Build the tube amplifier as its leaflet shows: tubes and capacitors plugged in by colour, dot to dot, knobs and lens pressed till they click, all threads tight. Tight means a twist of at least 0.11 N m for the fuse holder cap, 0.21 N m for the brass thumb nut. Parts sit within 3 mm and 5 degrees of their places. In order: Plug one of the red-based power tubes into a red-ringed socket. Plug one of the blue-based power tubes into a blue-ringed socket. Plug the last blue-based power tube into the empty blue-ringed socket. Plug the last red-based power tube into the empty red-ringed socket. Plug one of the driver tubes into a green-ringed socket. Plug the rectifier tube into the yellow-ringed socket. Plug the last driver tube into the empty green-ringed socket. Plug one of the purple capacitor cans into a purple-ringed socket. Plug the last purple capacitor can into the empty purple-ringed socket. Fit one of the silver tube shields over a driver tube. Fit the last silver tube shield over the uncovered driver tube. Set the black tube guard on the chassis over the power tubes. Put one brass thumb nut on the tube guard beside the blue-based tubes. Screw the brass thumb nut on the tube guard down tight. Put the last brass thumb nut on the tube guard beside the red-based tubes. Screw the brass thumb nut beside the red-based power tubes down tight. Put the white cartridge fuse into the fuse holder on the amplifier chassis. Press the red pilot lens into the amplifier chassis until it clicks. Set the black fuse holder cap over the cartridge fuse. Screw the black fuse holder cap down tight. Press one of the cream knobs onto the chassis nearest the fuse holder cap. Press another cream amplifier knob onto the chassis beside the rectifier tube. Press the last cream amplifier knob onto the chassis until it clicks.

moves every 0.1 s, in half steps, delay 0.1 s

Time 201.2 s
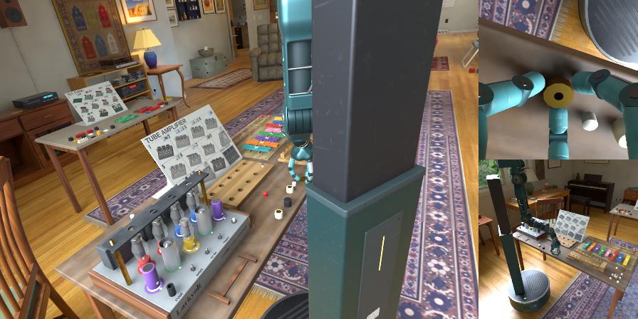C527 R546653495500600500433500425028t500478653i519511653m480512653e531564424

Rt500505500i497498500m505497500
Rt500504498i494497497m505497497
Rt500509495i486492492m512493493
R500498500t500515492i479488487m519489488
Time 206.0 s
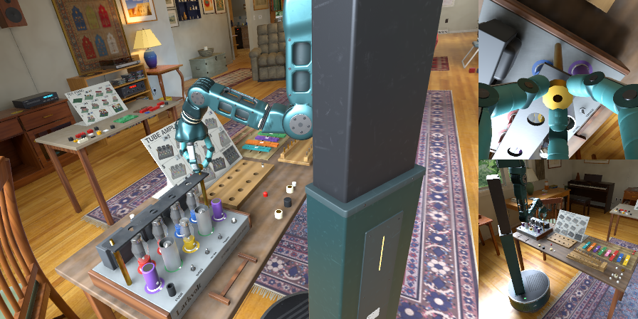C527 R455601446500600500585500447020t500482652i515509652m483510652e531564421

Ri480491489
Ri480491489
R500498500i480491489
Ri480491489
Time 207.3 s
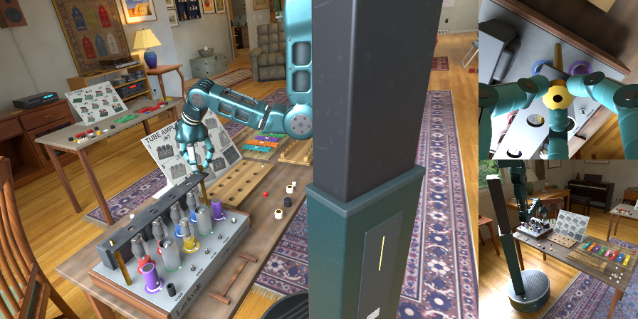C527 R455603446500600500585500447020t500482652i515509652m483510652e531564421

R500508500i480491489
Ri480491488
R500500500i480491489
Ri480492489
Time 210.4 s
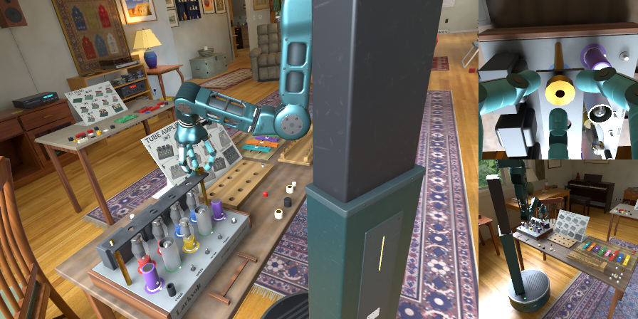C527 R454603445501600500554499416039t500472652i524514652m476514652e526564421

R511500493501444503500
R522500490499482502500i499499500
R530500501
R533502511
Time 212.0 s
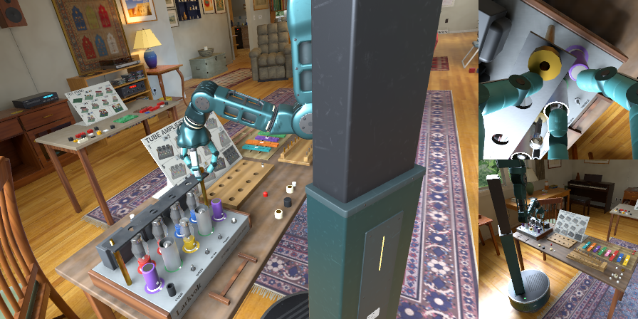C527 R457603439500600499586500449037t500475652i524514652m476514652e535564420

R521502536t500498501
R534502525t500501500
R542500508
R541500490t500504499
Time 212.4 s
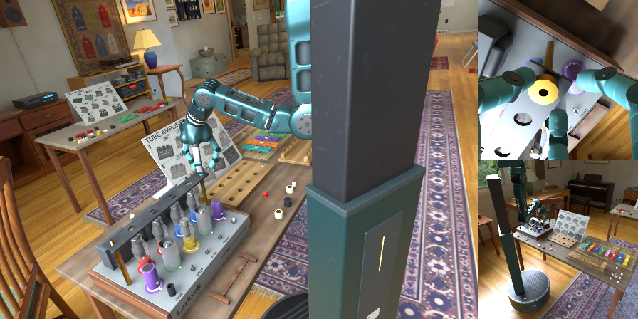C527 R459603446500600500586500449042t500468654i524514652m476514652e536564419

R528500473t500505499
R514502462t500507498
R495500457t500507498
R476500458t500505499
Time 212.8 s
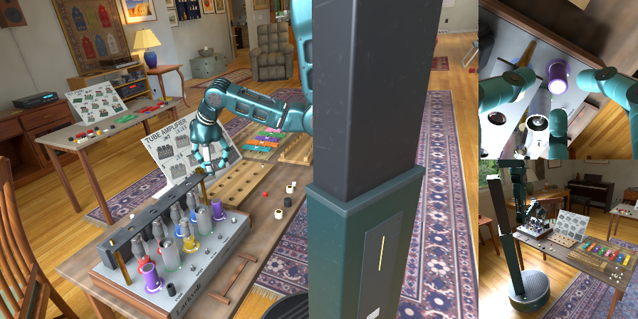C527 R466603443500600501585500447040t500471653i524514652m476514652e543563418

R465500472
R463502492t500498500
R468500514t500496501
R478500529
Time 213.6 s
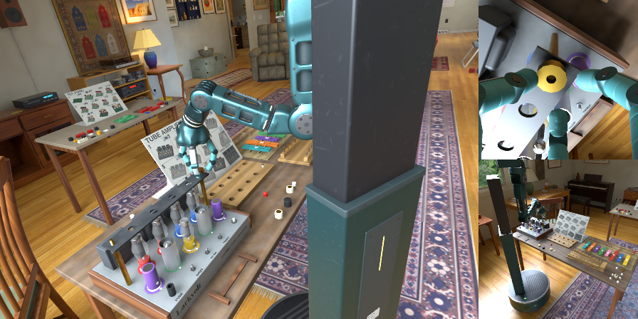C527 R457603443500600500586500449040t500470653i524514652m476514652e534564420

R540500507t500503499
R539500489t500505499
R530500474
R515502463t500507498
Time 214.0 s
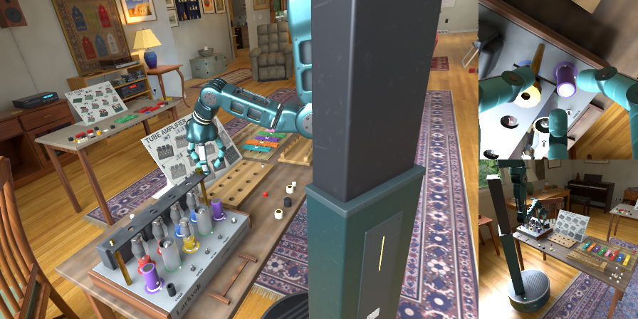C527 R463603446500600500586500448042t500467653i524514652m476514652e540563418

R498502457t500507498
R477500456
R465500472
R465500493t500498501
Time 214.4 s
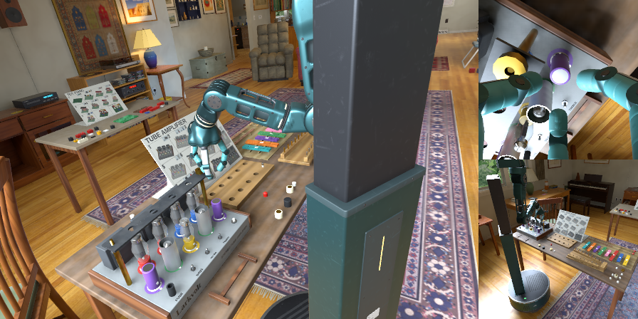C527 R464603438500600500586500448037t500475651i524514652m476514652e542563419

R468500514t500497501
R476500528t500497501
R485500540t500495502
R490500543t500494502
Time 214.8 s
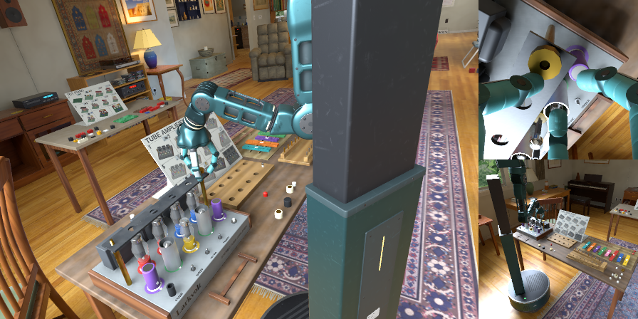C527 R457603439500600499586500449036t500476651i524514652m476514652e535564420

R493502531
R492502516t500499500
R494500506t500501499
hold
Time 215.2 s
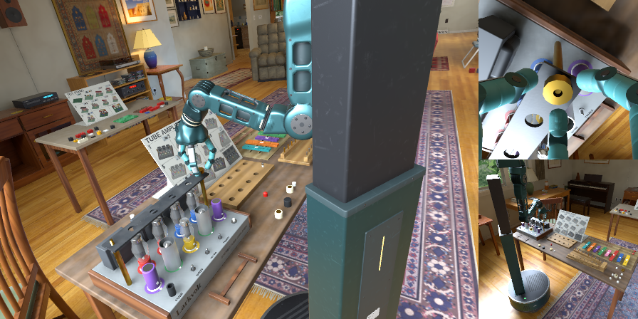C527 R455604445500600500586500449040t500470653i524514652m476514652e531564420

hold
hold
hold
R510500494
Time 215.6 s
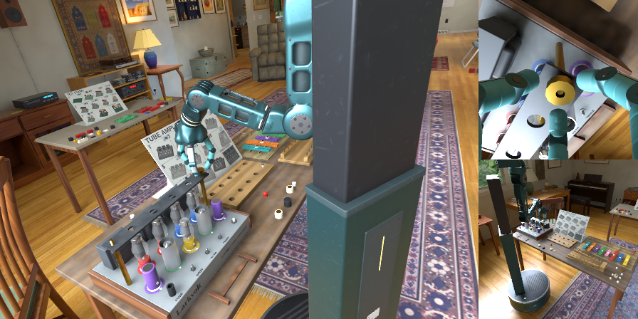C527 R454603445500600500586500449039t500472652i524514652m476514652e531564421

R522500490
R529500499
R532500510
R535502507t500503500
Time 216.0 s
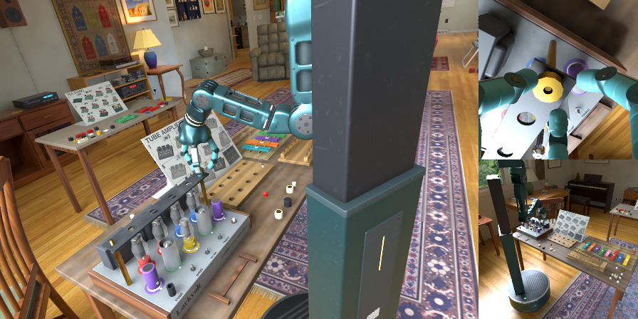C527 R458603445500600500586500449041t500469653i524514652m476514652e535564420

R538502495t500505499
R532502477t500507499
R521502466t500509498
R502500457t500509498
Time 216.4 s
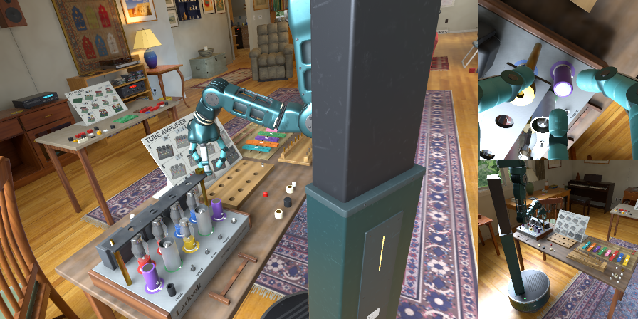C527 R465603445500600500585500448042t500467654i524514652m476514652e541563418

R480500455t500507498
R466500471t500501499
R464502490t500497500
R468500511t500496501
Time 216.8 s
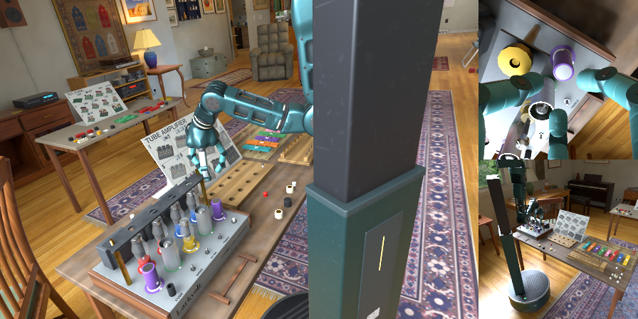C527 R463603437500600500586500448036t500476651i524514652m476514652e541563419

R474500524
R487500534t500496501
R500500539t500495502
R519502539t500496502
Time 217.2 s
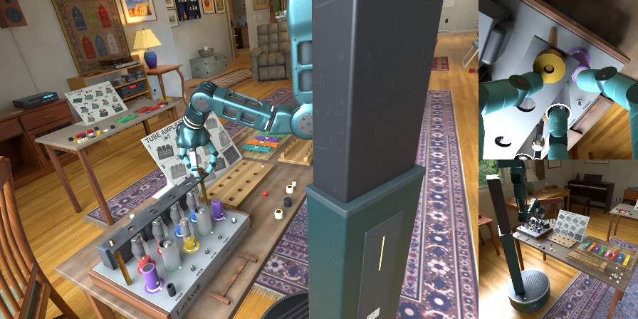C527 R456603440499600499586500449037t500474652i524514652m476514652e534564420

R532504528t500499501
R539502512t500501500
R541502494t500503499
R530500476t500504499
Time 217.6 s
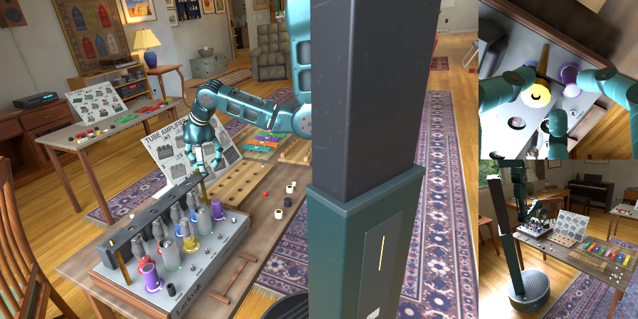C527 R461604446500600500586500449042t500468654i524514652m476514652e538564419

R519500465t500506498
R500500458t500507498
R480500455t500507498
R465500470
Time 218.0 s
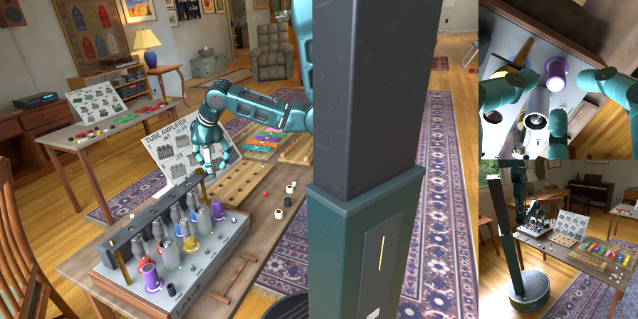C527 R466604441500600500585500447038t500473652i524514652m476514652e543563418

R462502486t500499500
R464500509t500497501
R476500525t500497501
R488500535
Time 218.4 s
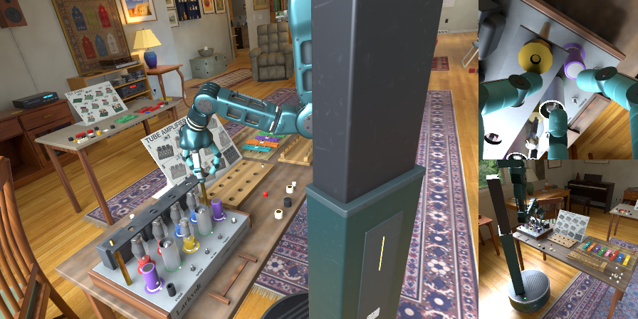C527 R458604437500600500586500449036t500476651i524514652m476514652e537564420

R501500540t500495502
R519502539t500497501
R532502528
R538500511
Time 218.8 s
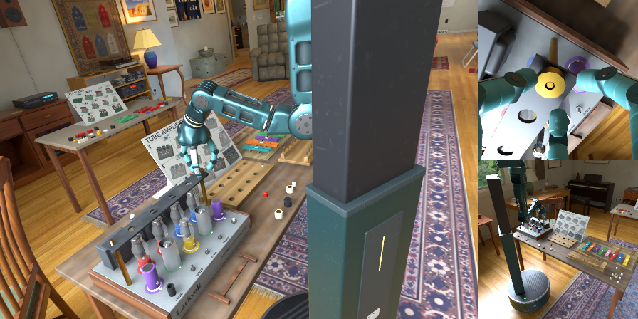C527 R457604444500600500586500449041t500469654i524514652m476514652e535564420

R539500493t500503499
R531500479t500504499
R521502468t500506498
R505502461t500507498
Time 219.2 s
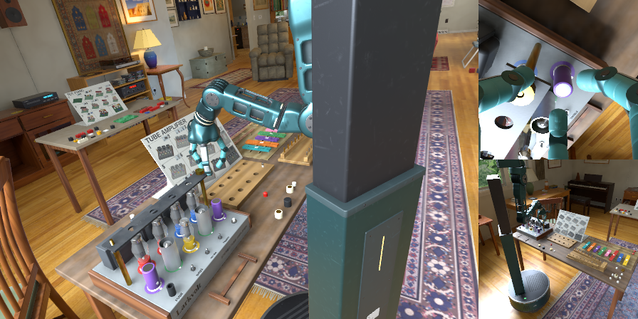C527 R465604445500600500586500448042t500467654i524514652m476514652e541563418

R489500456t500506498
R485500463t500502499
R492500474t500499500
R480500486t500498501
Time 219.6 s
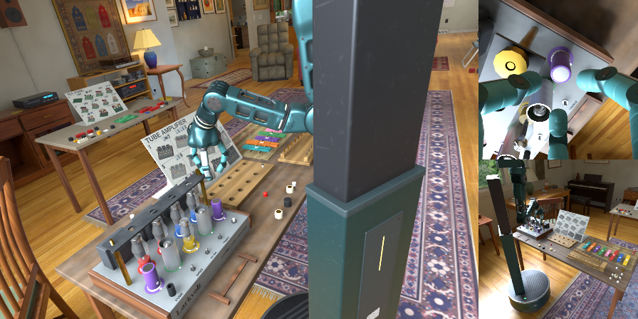C527 R464604437500600500586500448037t500475651i524514652m476514652e543563419

R463500499
R457500514
R462500529t500499500
R474500540
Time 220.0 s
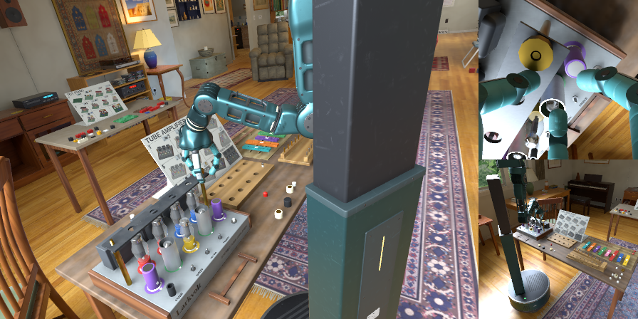C527 R458604437500600500586500449039t500473652i524514652m476514652e536564420

R488500544500498500500
R497502533502494501500
R501506517502490501500
R501504505
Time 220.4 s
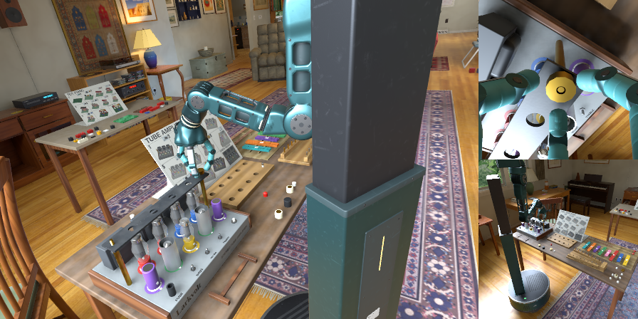C527 R454604445500600500587500450039t500472652i524514652m476514652e531564420

hold
R498500499
hold
Rt500502500i498499500m502499500
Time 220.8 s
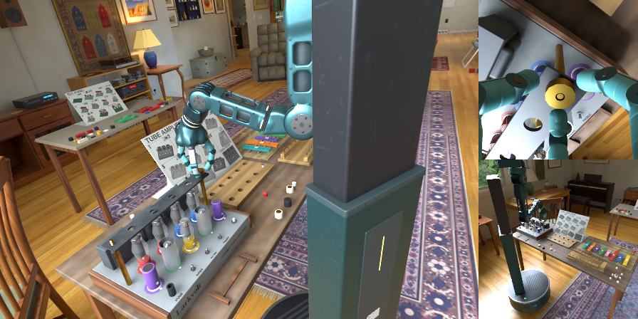C527 R454605446500600500588500453039t500472652i524514652m476514652e532564420

Rt500504500i496498500m504498500
R500500500500504500500t500504500
R500500500500506500500t500504500i496498500m504498500
R500500500500506500500t500504500i496498500m504498500
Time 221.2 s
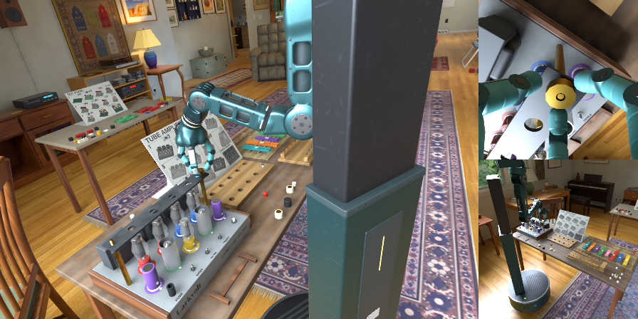C527 R454605446500600500588500452033t500475652i521512652m479512652e532564420

Rt500504500i496498500m504498500
R500500500500504500500t500504500i499500500m504498500
R500500500500506500500t500504500m500500499
R500500500500514500500t500504500m500500499
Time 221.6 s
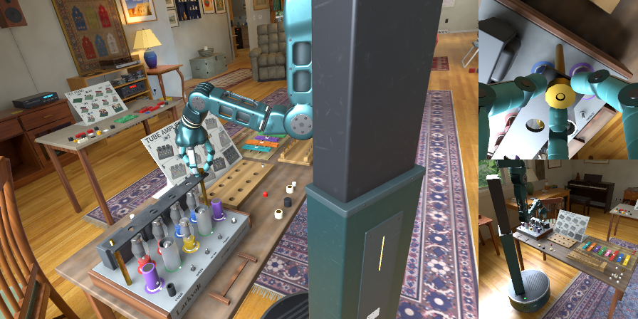C527 R454605446500600500586500449026t500480652i519511653m481511653e532564420

R500500500500548500500t500504500
R502502501500586500500t500505497i491495496m509495496
R502502501500606500500t500516491i478487487m523487487
R503500499500610500500t500525484i467481476m533481477
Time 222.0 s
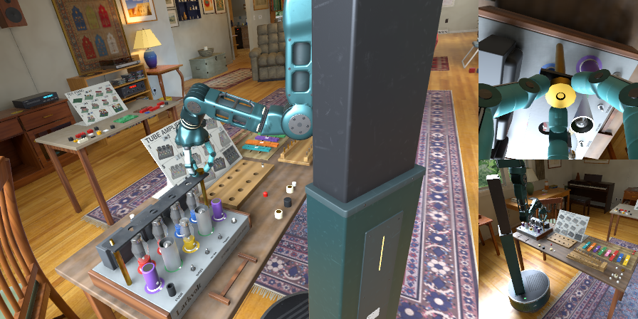C527 R454605446500600500563500422024t500483653i519511652m482511652e529564421

R503498499501612498500t500527483i466480474m534481475
R503498499501604498500
R503498499500564500500
R501496498500522500500m532482476
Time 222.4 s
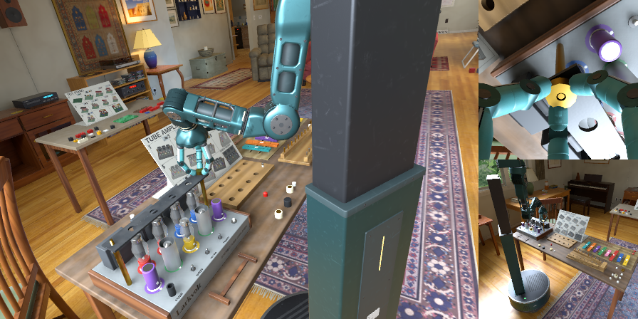C527 R455605446500600500487500401019t500484651i517510651m485509651e517563422

hold
hold
R501496498t500514493i481489490m518490490
Rt500499500i499500500m501500500
R501494498i501500500m499500500
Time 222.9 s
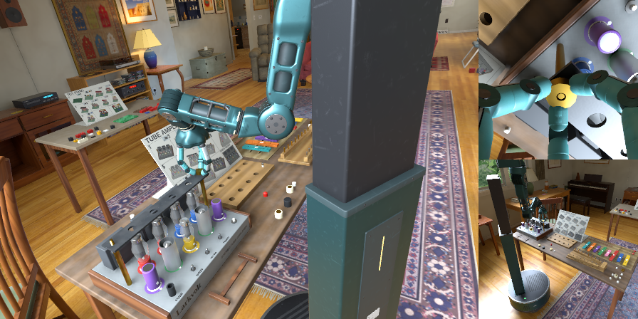C527 R455605446500600500478500403020t500484651i518510652m484509651e515563422

R501494498500496500500t500499500i501501500m499501500
R500498500500464500500t500499499i501501499m499500499
R500502500498430499500t500498499i502501499m499501499
R501502498498416499500t500497499i503502499m497502499
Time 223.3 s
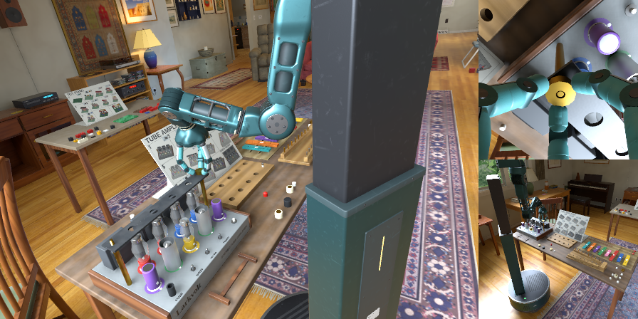C527 R455605446500600500488500401025t500481652i520511652m482510652e517563422

R500502500500412500500t500497500
R500500500501412503500i501501500m499501500
R500500500499414502500t500498501m499500501
R500500500499414502500t500497501i500500501m499501501
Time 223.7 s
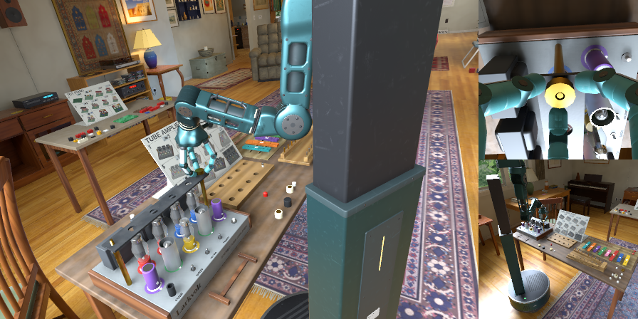C527 R455605445501600500551500414031t500478651i522513651m480512651e526564421

R498500499501418503500t500497501
R500500500501448503500m499501501
Rt500498501
R500500500500498500500
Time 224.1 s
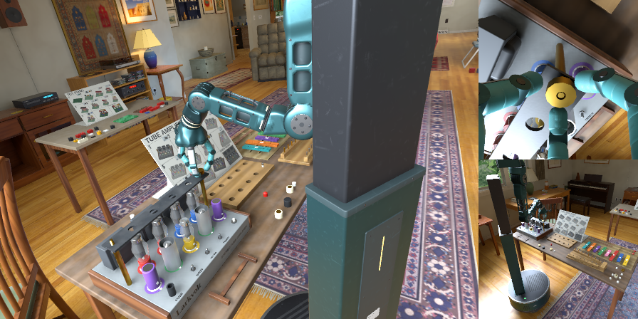C527 R454605445500600500588500453034t500475652i523513652m479512652e532564420

hold
Rt500503500i498499500m502499500
Rt500506500i496498500m504497500
hold
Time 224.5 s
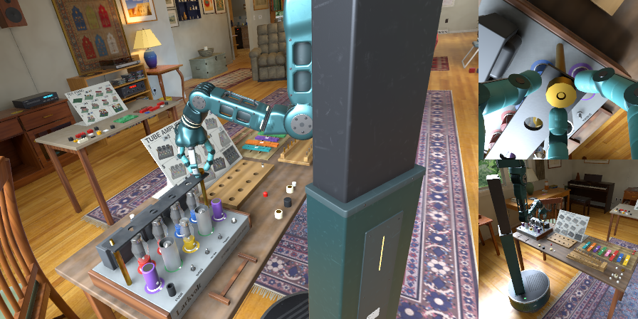C527 R454605445500600500589500453034t500474653i522513652m478513653e532564420

Rt500506500i496498500m505497500
Rt500506500i498499500m505497500
Rt500506500i501500500m505497500
Rt500506497i492496496m507496496
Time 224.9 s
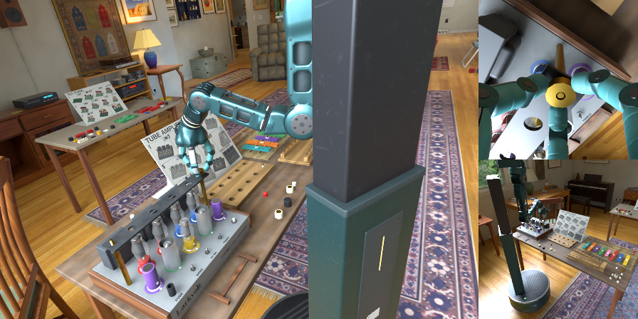C527 R454605445500600500588500453024t500481653i519511653m482510653e532564420

Rt500516491i478487488m521488487
Rt500521487i472484482m527485481
Ri474485484m526485483
Rm526485482
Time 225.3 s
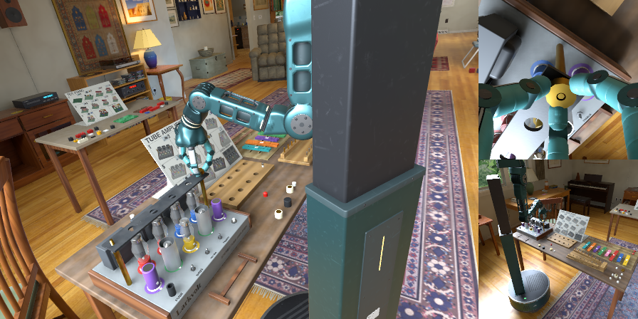C527 R454605445500600500588500453020t500484652i517510652m484509652e532564420

Ri474485484m527485482
Ri474485483m528485481
Rt500521488i473485482m528484480
Ri472484482m529484480
Rt500522487i472484481m529484479
Ri471484480m530483478
R500498500500506500500t500523486i470483479m531483477
R500498500500532500500m531482477
R503498499500562500500t500524486i469483479m532482476
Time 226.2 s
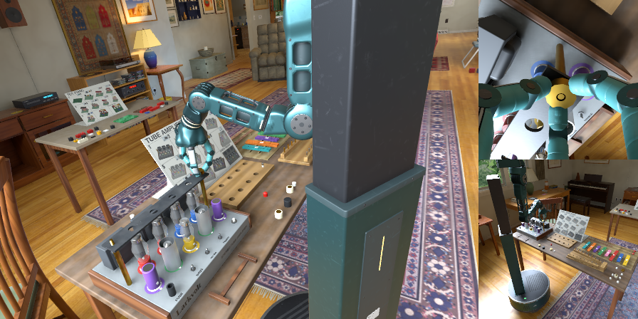C527 R454605446500600500586500449020t500484652i517510652m484509652e532564420

R503498499500576500500t500526483i466481475m535481472
R503498499501580498500i466482475
R501498498501580498500i467482475
R501498498500576500500t500526484i467482475m535481472
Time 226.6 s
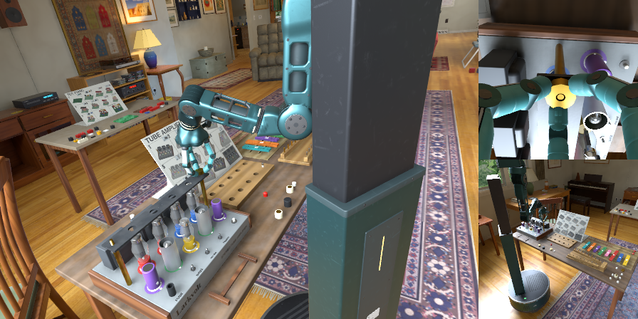C527 R455605446500600500547500412020t500484651i517510651m483510652e527564421

R501498498500550500500
hold
Ri467482476m536480472
Ri467482476m536480472
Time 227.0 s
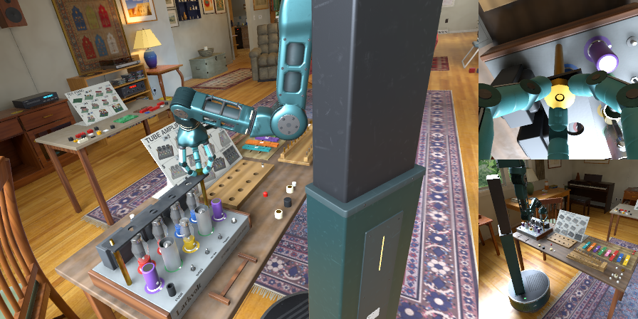C527 R455605446500600500522500402020t500484651i517510651m483510652e522564422

R498498499500504500500t500520489i474486483m529484481
Rt500507497i490495496m511494495
R498496499t500499500i501500500m500500501
R498494499t500499500m499500500
Rt500499499i501501499m498501499
R500496500t500499499i501501499m498501499
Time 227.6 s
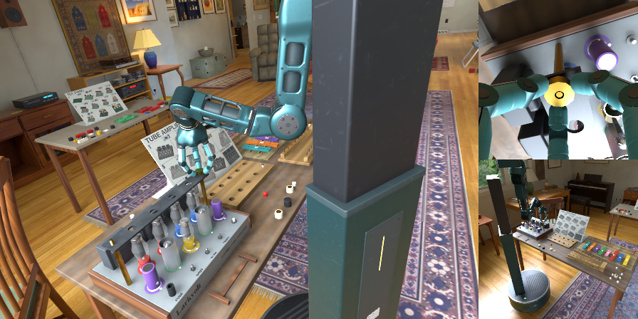C527 R455604446500600500520500402025t500481652i519511652m481511653e522563422

R500494500t500494499i504502499m495503499
R500486500t500489500i509505500m492504500
R502476501t500490501
R500464500i504502501
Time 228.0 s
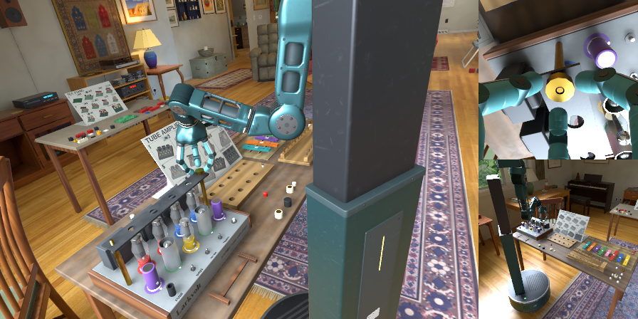C527 R455602446500600500520500402038t500473652i525514652m476514652e521563422

R500458500
R500462500
R500474500
R500486500
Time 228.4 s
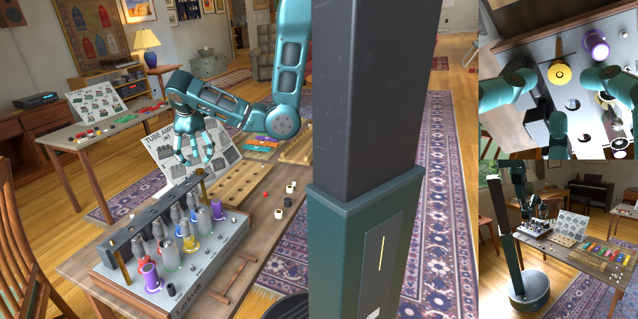C527 R455594446500600500520500402045t500470652i527515652m473515652e519563422

hold
hold
hold
B500500498
B500500492
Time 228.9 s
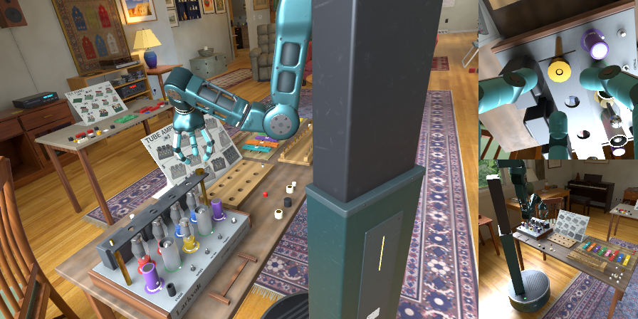C527 R455593446500600500520500402045t500470652i527515652m473515652e518563422

B500500482
B500500472
R502500501 B500500463
B500500455
